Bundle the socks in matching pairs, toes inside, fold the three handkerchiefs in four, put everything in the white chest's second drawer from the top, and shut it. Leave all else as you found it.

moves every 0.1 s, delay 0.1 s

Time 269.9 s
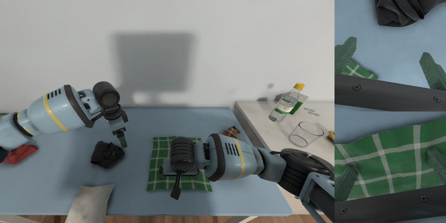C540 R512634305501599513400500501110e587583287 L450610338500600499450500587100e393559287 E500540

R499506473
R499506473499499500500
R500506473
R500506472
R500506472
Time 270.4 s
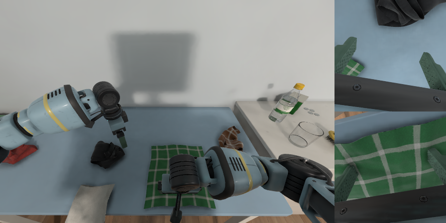C540 R511634292501599513400500501110e587586285 L450610338500600499450500587100e393559287 E500540

R499506473
R499506478
hold
R501506496
hold
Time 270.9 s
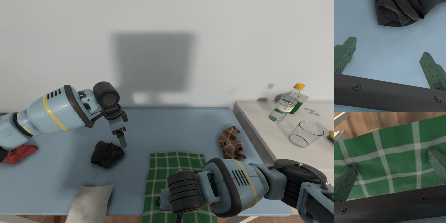C540 R511634282501599513400500501110e586590283 L450610338500600499450500587100e393559287 E500540

hold
R501497498499500501500
R501489498e502488507
R501482500499500501500e501477513
R502481501499499500495e501474514 L500500499500500500496
R507486503500493498500e505479509 L499500495502503500500
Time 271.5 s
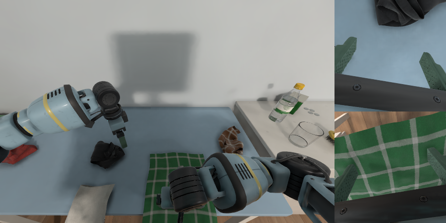C540 R511628282500599512400499500110e586585286 L450609338500600499450500587100e393559287 E500540

R513491506502487496492e510483505 L498500491504505501492
R517494507503484496500 L498500489504506501500
R518495507503484496495 L499501488504506501496
R517495507503484496500 L499501488504506501500
R516495508503484495495 L499500488504506501496
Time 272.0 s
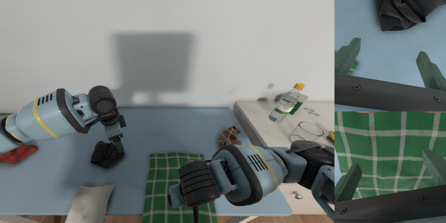C540 R518624285502599516403506476096e592576289 L450610333498600506459493591088e389559284 E500540

R516495508503483495500 L498500489504507501500
R517495507502483496496 L498500489505507501496
R517495507502484496500 L499500489505506500500
R517495507503484495495 L499500489504506500497
R516494508503484495500 L498500488504506501500
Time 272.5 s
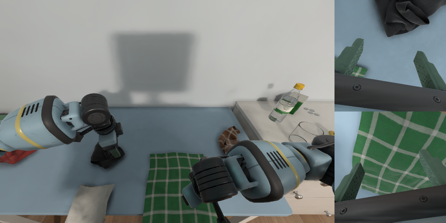C540 R527621289504597522416516448082e600569287 L449609327498599515470485594077e384559280 E500540

R516494508503484496495 L498500488504506501496
R516495508503484496500e518485494 L499500489504506501500
R517495507503483496496 L499500489504506501496
R516494508503484496500 L499500488504506501500
R516494508503484496495 L499500488504506501496
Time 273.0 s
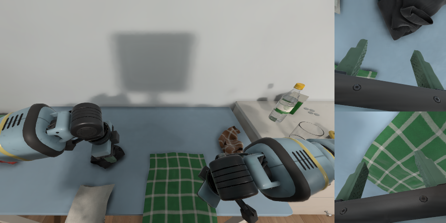C540 R536618293504596529437525426073e609561284 L448609320499597523481477595069e379559276 E500540

R516495507503484495500 L498500489505507501500
R516495507503484495496 L499500489505507501496
R516495508503483496500 L499500489504506501500
R516495508503483496495 L499500489504506501496
R517494508503484496500 L498500488504506501500
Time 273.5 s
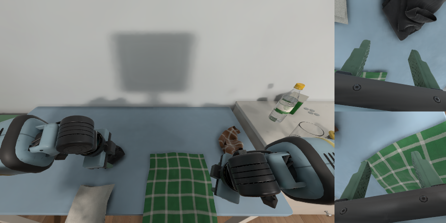C540 R545615297502594535465533413059e619556277 L447609314500595532493469595057e375559271 E500540

R516494507503484496495 L498500488504506501497
R515494507503484496500 L499500489505506501500
R515495507503484495496e516489483 L499500489505506500496
R516495507503483495500 L499499488504506500500
R515495507503484496500 L499499489504506501500
